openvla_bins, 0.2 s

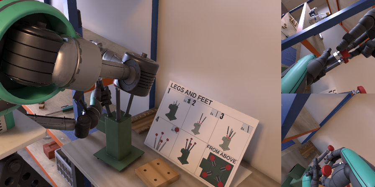R -154 -74 1181, 19 86 48, 64 -48 60, 34, tips 14 22 124, 24 72 125, 6 70 124, -10 41 57, -21 41 52. L -90 -21 1237, 82 -43 37, 52 32 -79, 0, tips 63 -98 78, 23 -43 56, 5 -45 53, -13 -44 53, -28 -41 61. Base. Camera 897, 1 -88 -48

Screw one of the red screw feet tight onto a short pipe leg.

128 129 128 115 75 99 92 129 128 129 128 128 128 128 128 129 128 129 131 127 128 130 128 128 128 128 128 128 0 128 128 128 128 128 128 128 128 128 128 128 128 128 128 128 128 128 128
